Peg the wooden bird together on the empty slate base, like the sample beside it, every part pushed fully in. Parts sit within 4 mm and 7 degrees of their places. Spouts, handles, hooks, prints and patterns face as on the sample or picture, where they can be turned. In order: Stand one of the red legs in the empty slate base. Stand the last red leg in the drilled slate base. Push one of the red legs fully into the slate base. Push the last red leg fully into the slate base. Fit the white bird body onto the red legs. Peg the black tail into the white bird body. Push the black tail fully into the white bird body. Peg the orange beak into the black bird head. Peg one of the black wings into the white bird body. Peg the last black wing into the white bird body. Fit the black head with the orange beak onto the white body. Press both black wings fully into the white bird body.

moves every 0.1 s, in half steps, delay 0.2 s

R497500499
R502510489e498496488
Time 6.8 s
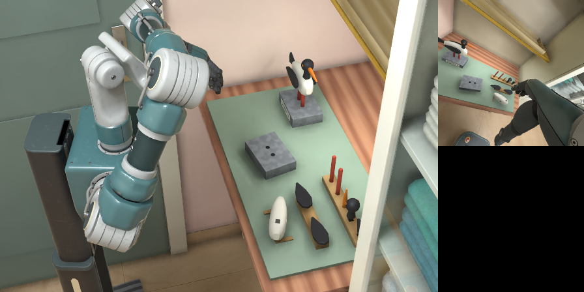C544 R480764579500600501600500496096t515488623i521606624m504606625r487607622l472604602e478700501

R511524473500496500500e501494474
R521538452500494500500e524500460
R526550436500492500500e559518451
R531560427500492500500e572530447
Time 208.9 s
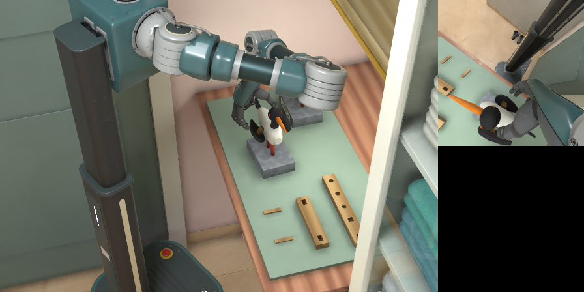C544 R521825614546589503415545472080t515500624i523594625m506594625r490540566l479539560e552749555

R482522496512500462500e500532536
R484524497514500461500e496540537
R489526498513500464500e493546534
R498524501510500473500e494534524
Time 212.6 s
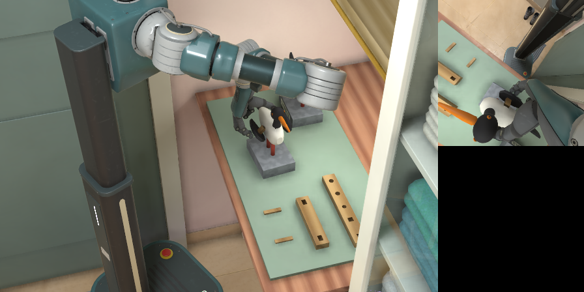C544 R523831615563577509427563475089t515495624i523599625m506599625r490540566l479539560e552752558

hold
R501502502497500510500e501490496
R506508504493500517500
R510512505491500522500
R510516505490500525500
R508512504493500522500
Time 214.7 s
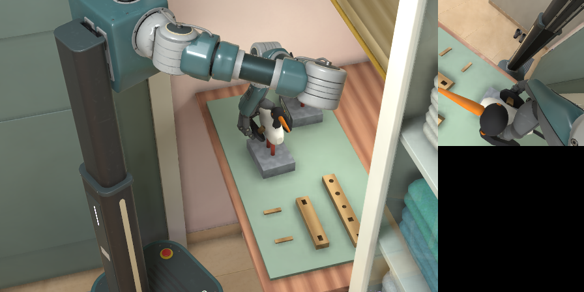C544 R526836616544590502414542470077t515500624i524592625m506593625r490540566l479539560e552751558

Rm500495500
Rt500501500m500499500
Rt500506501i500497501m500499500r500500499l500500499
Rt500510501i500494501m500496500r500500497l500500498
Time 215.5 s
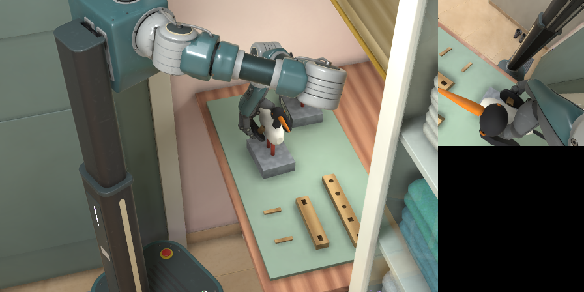C544 R526836616544590502414542470072t515501625i524589625m506587625r490540564l479539557e552751558

Rr500500497l500500498
Rr500500497l500500498
Rr500500497l500500498
Rl500501498
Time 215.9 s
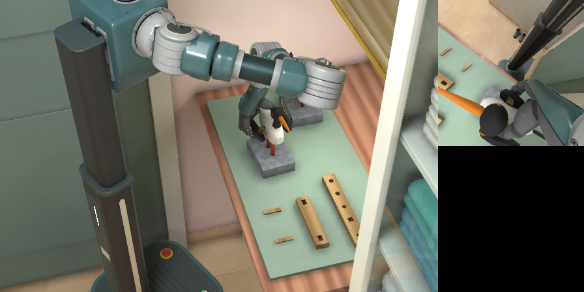C544 R526836616544590502414542470072t515501625i524589625m506587625r491540560l479540555e552751558

Rr499501498l500501498
Rt501512501
Rr500501499l500501499
Rr500501499
Rr500502499l500501499
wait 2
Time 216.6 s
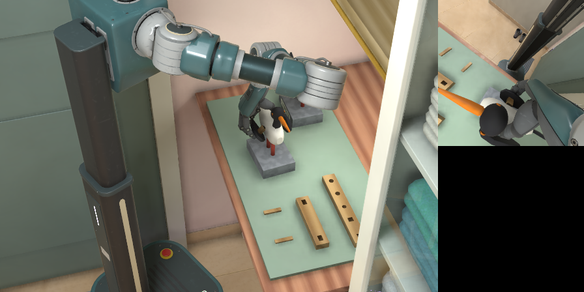C544 R526836616544590502414542470072t515501625i524589625m506587625r490542556l478542551e552751558

hold
hold
Ri499495501m500495500
hold
Rt501511500
hold
Ri500495500
hold
hold
hold
hold
hold
hold
hold
hold
hold
hold
hold
hold
hold
hold
hold
hold
hold
hold
hold
hold
hold
hold
hold
hold
Rt500511501
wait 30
Rt501511500
hold
R498498501499500503500
R498496501498500505500t501511501
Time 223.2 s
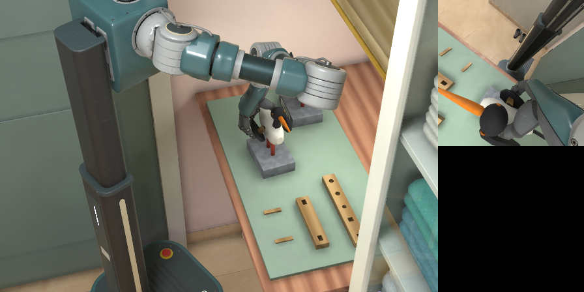C544 R526836616544590502414542470072t515501624i524589625m506587625r490543556l478542551e552751558

R498496501498500507500
R498496501498500507500
R498494501497500510500
R498494501497500510500
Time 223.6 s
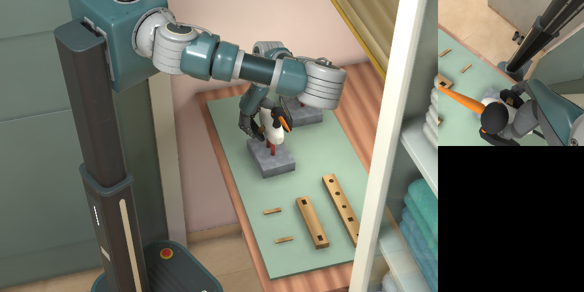C544 R526836616540592501413539470071t515502625i524589625m506587625r490543556l478542551e552751558

R498496501497500510500
R497496499496500508500t500510500
R497496499496500508500t500511500i499495500m500494500
R498494501496500508500
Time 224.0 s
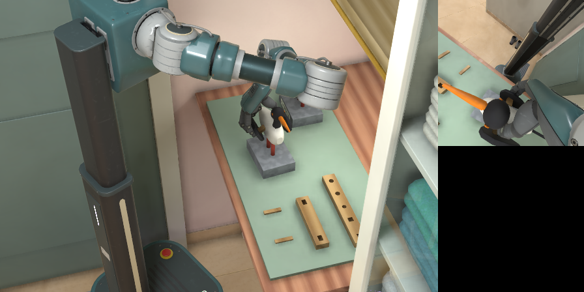C544 R526835616534594499411533469070t515502625i524588626m506587625r490543556l478542551e552751557

R496494501496500508500i500495500
hold
hold
hold
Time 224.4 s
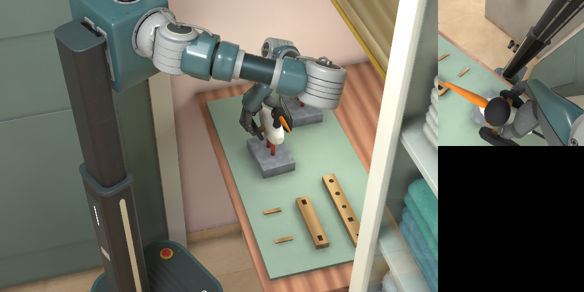C544 R526834616530595497409528468070t515502624i524588626m506587626r490543556l478542551e552751558

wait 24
Rt499511500m501494499
hold
Rm500494499
hold
hold
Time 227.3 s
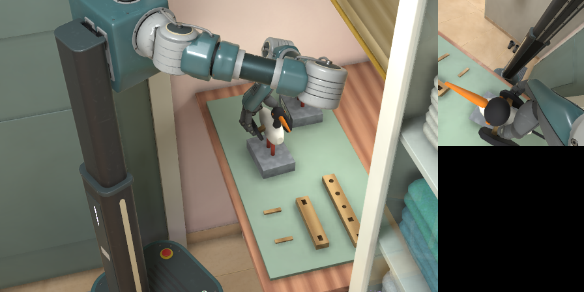C544 R526834616530595497409527468070t515502624i524588626m506587626r490543556l478542551e552751558

hold
hold
Rt500511501
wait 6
R497496499499500504500
R498494501497500510500
R498494501496500512500
